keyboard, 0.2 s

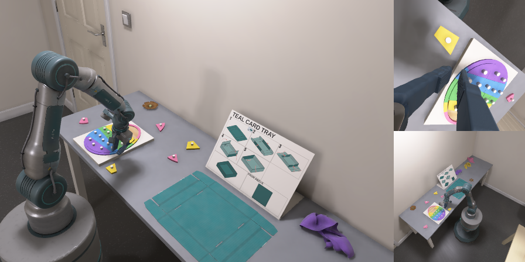R -336 947 1180, -26 95 18, -80 -32 52, 18. Base. Camera 1768, 3 57 82, 100 -5 0

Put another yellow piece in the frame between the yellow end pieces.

> a10 f13 s39 q1
